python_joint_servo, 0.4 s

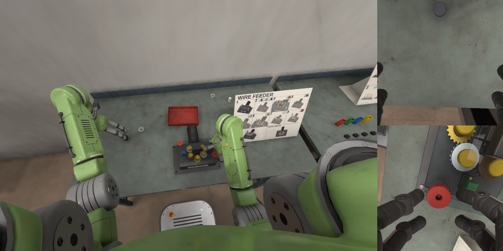R joints -1 -34 47 101 117 152 101, 354 -191 124, 0 0 -100, 96 29 0, 36, tips 18 -26 146, 18 26 146, -18 26 147, -18 -26 147. L joints 16 -22 90 44 121 147 -165, 468 311 222, 0 0 -100, 0 -100 0, 126, tips 18 74 147, 18 -74 147, -18 -74 147, -18 74 147. Torso joints 842. Base. Head -8 58. Camera 101 -9 824, 52 -7 -85, -14 -99 0
right.servo_j([-0.022, -0.590, 0.819, 1.764, 2.034, 2.653, 1.759])
right.gripper.move(0.036)
right.move_thumb(0.018, -0.026, 0.146)
right.move_index(0.018, 0.026, 0.146)
right.move_middle(-0.018, 0.026, 0.147)
right.move_ring(-0.018, -0.026, 0.147)
left.servo_j([0.286, -0.386, 1.568, 0.776, 2.112, 2.560, -2.887])
left.gripper.move(0.126)
left.move_thumb(0.018, 0.074, 0.147)
left.move_index(0.018, -0.074, 0.147)
left.move_middle(-0.018, -0.074, 0.147)
left.move_ring(-0.018, 0.074, 0.147)
torso.move(0.842)
base.move(0.000, 0.000, 0.000)
head.move(-0.141, 1.012)

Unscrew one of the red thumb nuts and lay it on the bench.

right.servo_j([-0.018, -0.587, 0.767, 1.812, 2.035, 2.651, 2.166])
left.servo_j([0.285, -0.385, 1.550, 0.786, 2.122, 2.547, -2.876])
torso.move(0.847)
head.move(-0.143, 1.009)
